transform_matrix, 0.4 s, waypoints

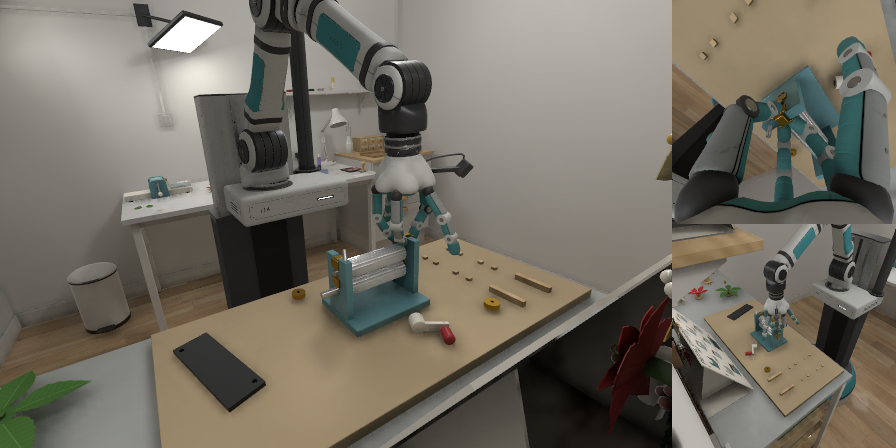R 570 79 141, -1 5 -100, -3 -100 -5, 15, tips 0 -18 147, 89 -29 146, 8 11 146, -8 12 146, -94 -31 143. Base. Camera 1000 -302 373, -82 46 -34, 50 86 -6
matrix: 1.000 -0.026 -0.013 0.570 -0.026 -0.998 0.051 0.079 -0.014 -0.050 -0.999 0.141; gripper: 0.015; thumb: 0.000 -0.018 0.147; index: 0.089 -0.029 0.146; middle: 0.008 0.011 0.146; ring: -0.008 0.012 0.146; little: -0.094 -0.031 0.143
base: 0.000 0.000 0.000

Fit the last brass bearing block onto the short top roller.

matrix: 1.000 -0.027 -0.012 0.569 -0.026 -0.998 0.051 0.079 -0.014 -0.051 -0.999 0.139; gripper: 0.012; thumb: 0.000 -0.019 0.147; middle: 0.009 0.011 0.146; ring: -0.009 0.012 0.146; little: -0.095 -0.031 0.144
